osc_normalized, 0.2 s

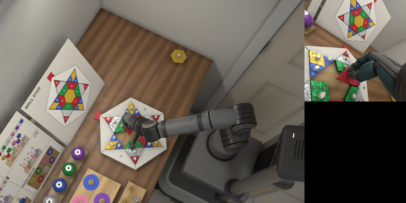R 460 154 80, -1 -2 -100, 90 -43 0, 2, tips 13 31 104, 19 43 104, 6 49 106. Base. Camera 324 559 1461, 7 -37 -93, -90 -43 11

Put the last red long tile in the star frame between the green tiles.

[-0.005, 0.168, -0.017, -0.002, 0.003, 0.160, 1.00, 0.000, 0.000, 0.000, 0.000, 0.000, 0.000, 0.000, 0.000, 0.000, 0.000, 0.000, 0.000]
